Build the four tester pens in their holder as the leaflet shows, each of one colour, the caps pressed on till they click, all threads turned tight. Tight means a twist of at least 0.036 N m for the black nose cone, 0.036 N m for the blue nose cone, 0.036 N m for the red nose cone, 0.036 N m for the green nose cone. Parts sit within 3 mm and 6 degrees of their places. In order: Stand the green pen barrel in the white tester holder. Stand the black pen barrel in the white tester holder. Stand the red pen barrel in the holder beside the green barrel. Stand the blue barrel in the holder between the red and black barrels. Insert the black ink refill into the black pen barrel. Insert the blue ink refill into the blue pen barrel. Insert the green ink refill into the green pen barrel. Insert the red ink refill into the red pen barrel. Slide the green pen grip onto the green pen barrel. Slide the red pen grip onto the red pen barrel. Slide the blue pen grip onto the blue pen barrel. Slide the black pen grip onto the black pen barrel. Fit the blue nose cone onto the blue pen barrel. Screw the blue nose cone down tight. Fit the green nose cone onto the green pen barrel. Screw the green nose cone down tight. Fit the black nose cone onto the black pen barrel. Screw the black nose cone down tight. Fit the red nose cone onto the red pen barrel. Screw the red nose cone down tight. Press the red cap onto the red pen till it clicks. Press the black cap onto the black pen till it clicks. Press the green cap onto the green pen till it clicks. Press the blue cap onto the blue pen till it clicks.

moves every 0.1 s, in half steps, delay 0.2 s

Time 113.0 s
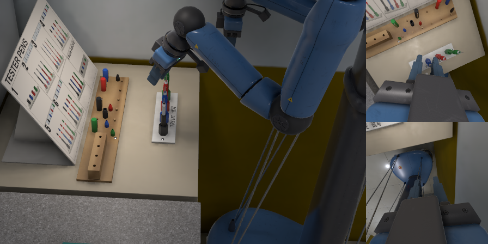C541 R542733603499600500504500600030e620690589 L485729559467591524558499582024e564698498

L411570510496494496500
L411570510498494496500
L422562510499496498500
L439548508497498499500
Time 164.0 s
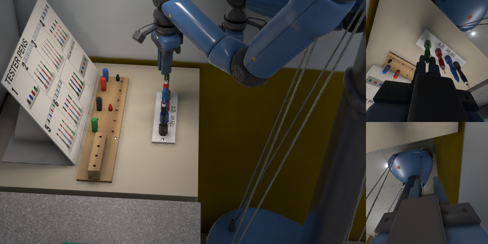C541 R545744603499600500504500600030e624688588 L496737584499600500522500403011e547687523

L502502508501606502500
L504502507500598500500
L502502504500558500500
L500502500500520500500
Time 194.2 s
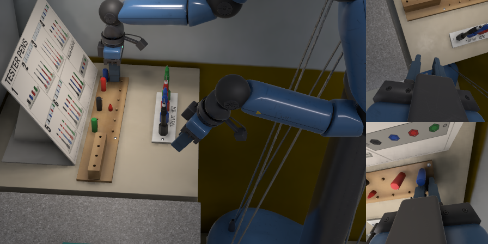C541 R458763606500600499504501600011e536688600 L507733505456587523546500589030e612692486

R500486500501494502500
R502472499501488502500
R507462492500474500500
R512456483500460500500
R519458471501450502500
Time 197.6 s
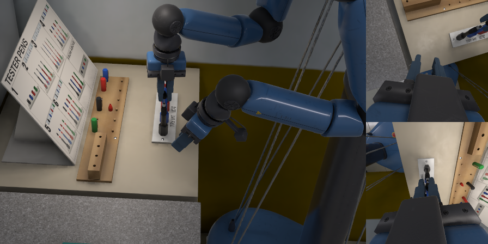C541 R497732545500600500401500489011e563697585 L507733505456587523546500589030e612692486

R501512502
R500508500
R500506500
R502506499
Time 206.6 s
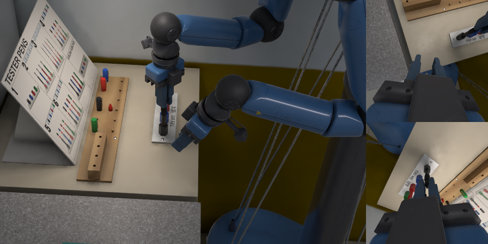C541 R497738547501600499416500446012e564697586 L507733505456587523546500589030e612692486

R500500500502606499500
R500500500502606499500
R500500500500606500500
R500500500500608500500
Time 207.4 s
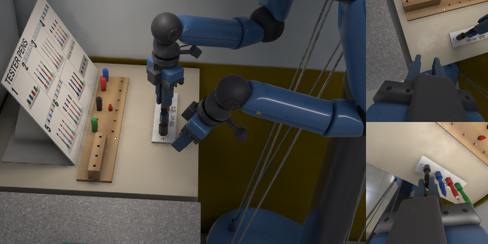C541 R497738547500600500453500588012e564697586 L507733505456587523546500589030e612692486

R500500500500606500500
R500500500500606500500
R500500500500608500500
R500500500500608500500
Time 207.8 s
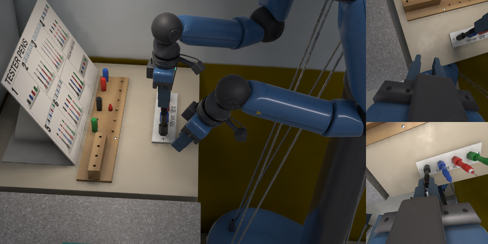C541 R497738547499600500533500594012e564697586 L507733505456587523546500589030e612692486

R500500500500606500500
R500500500500606500500
R500500500500606500500
R500500500500606500500
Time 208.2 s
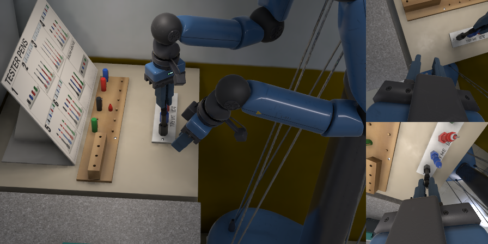C541 R497738547500600501587500549012e564697586 L507733505456587523546500589030e612692486

R500500500500608500500
R500500500500608500500
R500500500500598500500
R500500500500560500500
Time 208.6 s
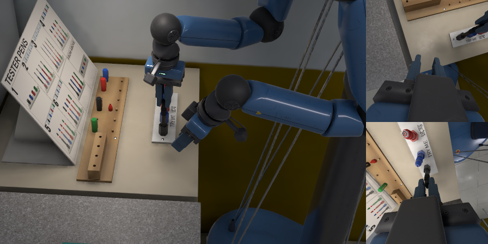C541 R497738547500600501591500459012e563697586 L507733505456587523546500589030e612692486

R500500500500520500500
hold
hold
R500500500498500501507
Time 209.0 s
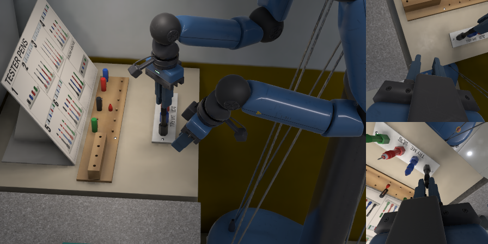C541 R497738547501600501570500428012e563697586 L507733505456587523546500589030e612692486

hold
hold
hold
hold
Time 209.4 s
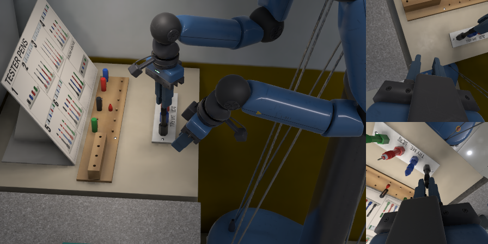C541 R497738547500600500570500428014e564697586 L507733505456587523546500589030e612692486

hold
R502500499500474500500
R500500500500430500500
R501500502500404500500
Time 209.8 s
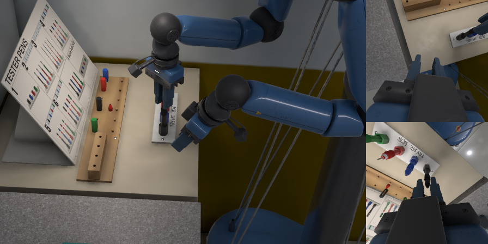C541 R497738547500600500575500434019e564697586 L507733505456587523546500589030e612692486

R500498500500396500500
R500498500500392500500
R500500500500392500500
R500500500500394500500
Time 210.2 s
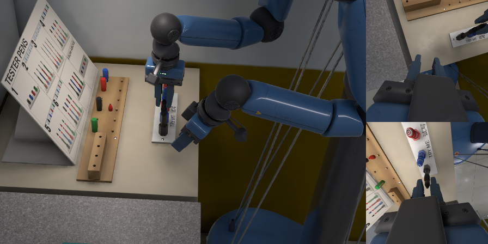C541 R497738547500600500600500496019e564697586 L507733505456587523546500589030e612692486

R500500500500394500500
R500500500500394500500
R500500500500394500500
R500498500500392500500
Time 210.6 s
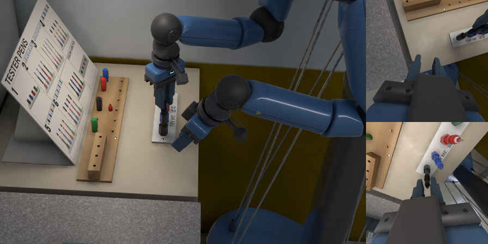C541 R497738547500600500563500578019e564697586 L507733505456587523546500589030e612692486

R500498500500392500500
R500500500500394500500
R500500500500394500500
R500500500500394500500
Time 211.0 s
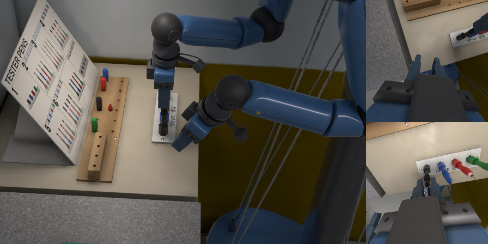C541 R497738547499600500485500599019e564697586 L507733505456587523546500589030e612692486

R502500499500394500500
R502500499500392500500
R500500500500392500500
R500500500500394500500
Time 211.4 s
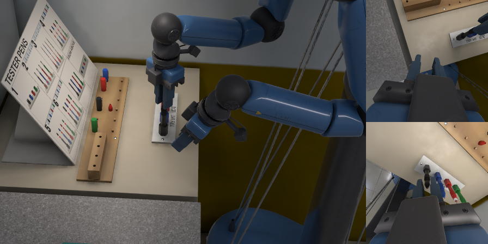C541 R497738547500600499417500556019e564697586 L507733505456587523546500589030e612692486

R500498500500394500500
R500498500500394500500
R500500500500394500500
R500500500500392500500
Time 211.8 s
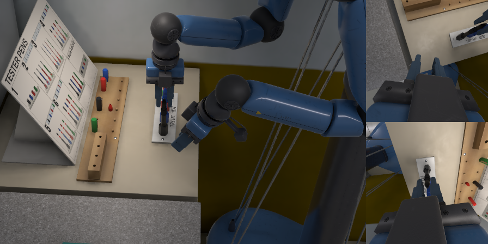C541 R497738547500600499403500477019e564697586 L507733505456587523546500589030e612692486

R500500500500392500500
R500500500500394500500
R501498502500394500500
R501498502498394501500
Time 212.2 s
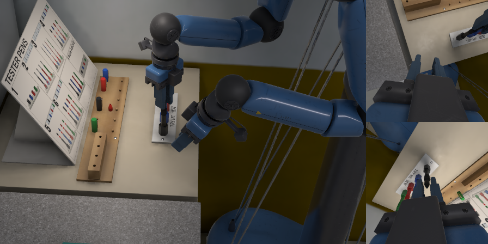C541 R497738547501600500451500413019e563697586 L507733505456587523546500589030e612692486

R500500500498392501500
R500500500500418500500
R500500500500462500500
hold
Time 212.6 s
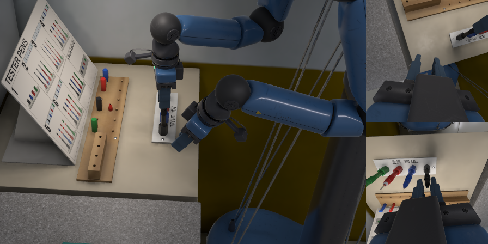C541 R497738547501600500524500403019e564697586 L507733505456587523546500589030e612692486

hold
hold
R500498500500500500496
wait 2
R500500500500500500496
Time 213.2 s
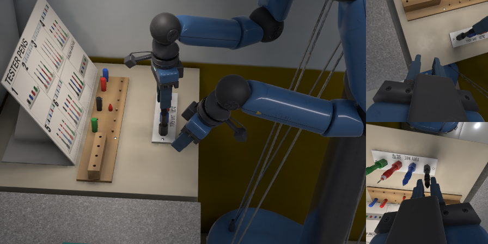C541 R497738547501600500528500404019e564697586 L507733505456587523546500589030e612692486

hold
R500500500500500500497
hold
hold
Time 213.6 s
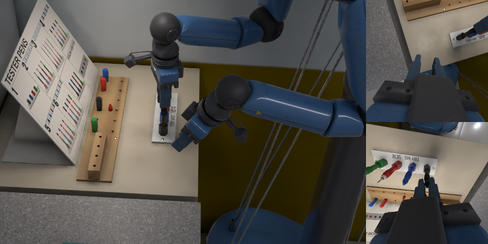C541 R497738547501600500528500404012e563697586 L507733505456587523546500589030e612692486

R500500500500526500500
R500500500500570500500
R502500499500596500500
R502500499500604500500
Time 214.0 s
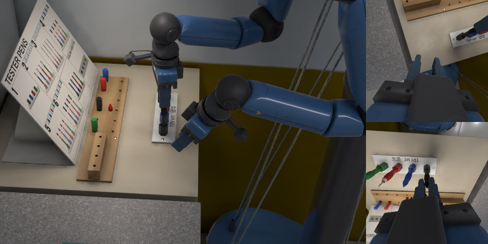C541 R497738547501600500503500400012e563697586 L507733505456587523546500589030e612692486

R500500500500608500500
R500500500500608500500
R500500500500606500500
R500500500500606500500
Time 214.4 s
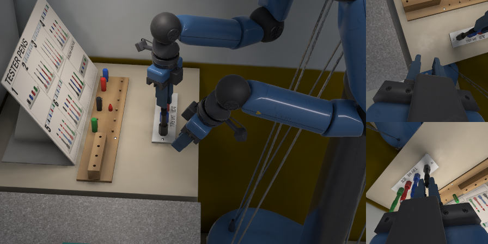C541 R497738547500600499429500430012e564697586 L507733505456587523546500589030e612692486

R500500500500606500500
R500500500500608500500
R500500500500608500500
R500500500500606500500
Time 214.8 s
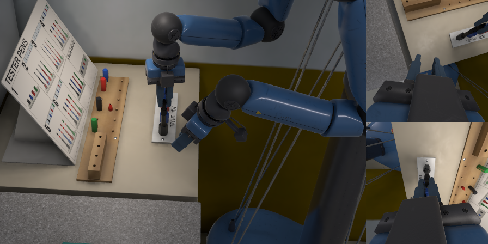C541 R497738547500600499400500505012e564697586 L507733505456587523546500589030e612692486

R500500500500606500500
R500500500500608500500
R500500500499606498500
R500500500499606498500
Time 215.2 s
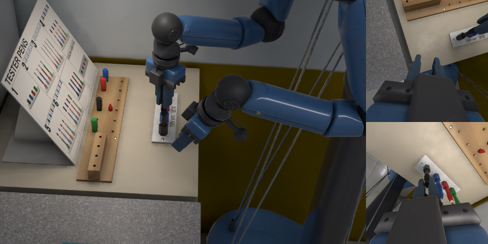C541 R497738547499600500436500577012e564697586 L507733505456587523546500589030e612692486

R500500500500608500500
R500500500500608500500
R500500500500606500500
R500502500500606500500
